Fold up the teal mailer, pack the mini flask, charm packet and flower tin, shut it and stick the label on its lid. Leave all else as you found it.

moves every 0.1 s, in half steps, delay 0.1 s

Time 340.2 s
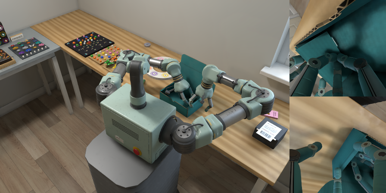C541 R571742498492599508434488574076t500454647i539523647m460523646e615679435 L558753512539581457446559560000t500506647i507496647m493496647e467702558

L516518480
L516514480t500495497
L515508481m505503497
L514506483i495503497
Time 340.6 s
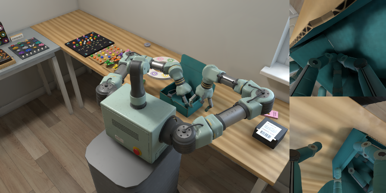C541 R571742498492599508434488574076t500454647i540523647m460523646e615679435 L562756509539581457446558560000t500506647i507496647m493496647e472704556

Ri507506501 L509502489
L503500492
hold
Rm500501500 Lt500495497
hold
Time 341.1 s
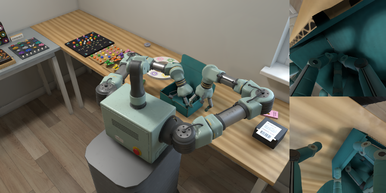C541 R571742498492599508434488574076t500454647i540523646m460522646e615679435 L562757508540581457445558560000t500507647i507497647m493497647e473705556

R498508499498502499500
R498504499491504508500 Li495501498m505501498
R497500500481508518500
R493498502484516518500 Lt500495498
R488496503490524510500m500502501 Lm504501498
